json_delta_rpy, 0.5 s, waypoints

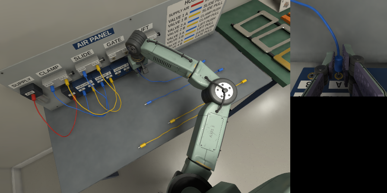R 802 -116 99, 18 -1 -98, 1 100 0, 13. Base. Camera 338 38 753, 42 -15 -89, -48 -88 -8

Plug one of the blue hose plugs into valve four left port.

{"arm": {"position": {"x": 16.7, "y": 0.2, "z": 0.3}, "rotation": {"roll": 0.0, "pitch": -0.1, "yaw": 0.0}, "grip": 0.00}}
